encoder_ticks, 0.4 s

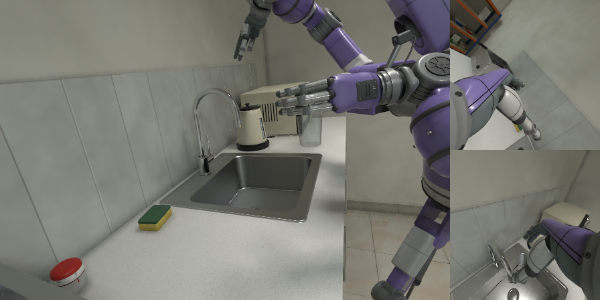R joints 28 137 27 90 -87 109 -60, 407 -451 628, 42 -13 -90, -30 -96 0, 83, tips 15 -2 124, 24 96 125, 7 96 125, -10 41 65. L joints 84 19 -41 142 12 -89 128, 469 -39 514, 46 -88 -9, -89 -46 -5, 96, tips 15 12 123, 21 -106 124, 4 -106 125, -13 -107 122. Torso joints 422. Camera 771 390 573, -28 -91 -29, -93 33 -14
2363,3602,2357,3070,1063,3285,1370,83,15,-2,124,24,96,125,7,96,125,-10,41,65,3002,2269,1586,3659,2182,1037,3503,96,15,12,123,21,-106,124,4,-106,125,-13,-107,122,422

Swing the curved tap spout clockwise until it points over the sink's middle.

2365,3619,2363,3046,1071,3294,1352,83,15,-2,124,24,96,125,7,96,125,-10,41,66,3003,2269,1587,3659,2183,1037,3503,96,15,12,123,21,-106,124,4,-106,125,-13,-107,122,422
